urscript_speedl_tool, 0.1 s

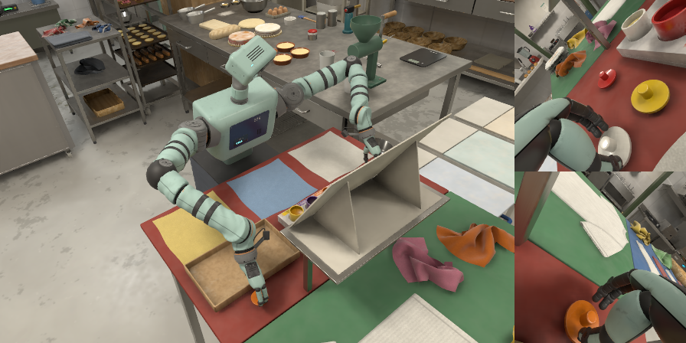R -62 957 639, 0 100 0, 31 0 -95, 34, tips 13 16 104, 20 63 105, 5 63 105. L 386 961 1209, 0 100 0, -52 0 85, 34, tips 13 -16 105, 20 -62 105, 6 -63 105. Base. Camera 1828, -4 62 78, 100 7 0

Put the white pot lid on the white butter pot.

speedl(in_tool([0.000, 0.000, 0.000, 0.00, 0.00, 0.00]), a=5) # right
rq_move(144) # right
set_thumb([0.000, 0.000, 0.000]) # right
set_index([0.000, 0.000, 0.000]) # right
set_middle([0.000, 0.000, 0.000]) # right
speedl(in_tool([0.000, 0.000, 0.000, 0.00, 0.00, 0.00]), a=5) # left
rq_move(147) # left
set_thumb([0.000, 0.000, 0.000]) # left
set_index([0.000, 0.000, 0.000]) # left
set_middle([0.000, 0.000, 0.000]) # left
set_base([0.000, 0.000, 0.00])
